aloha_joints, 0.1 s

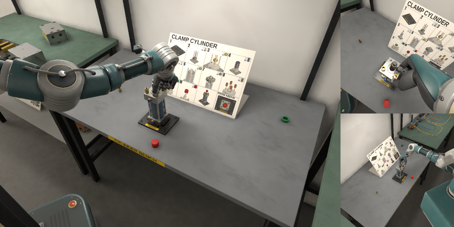R joints 60 20 -59 42 83 -65 -22, 660 -93 193, -36 12 -93, 76 61 -21, 5, tips 15 30 124, 16 57 126, 6 43 74, -10 40 66, -21 39 60. Torso joints 899. Base. Camera 382 -809 771, 31 67 -67, 88 -46 -6
[1.053, 0.351, -1.027, 0.741, 1.449, -1.138, -0.377, 0.06, 0.015, 0.030, 0.124, 0.016, 0.057, 0.126, 0.006, 0.043, 0.074, -0.010, 0.040, 0.066, -0.021, 0.039, 0.060, 0.899, 0.000, 0.000, 0.000]

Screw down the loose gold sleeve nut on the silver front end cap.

[1.034, 0.382, -1.029, 0.805, 1.423, -1.106, -0.275, 0.00, 0.016, 0.038, 0.122, 0.017, 0.050, 0.123, 0.006, 0.043, 0.072, -0.010, 0.040, 0.064, -0.021, 0.040, 0.058, 0.899, 0.000, 0.000, 0.000]
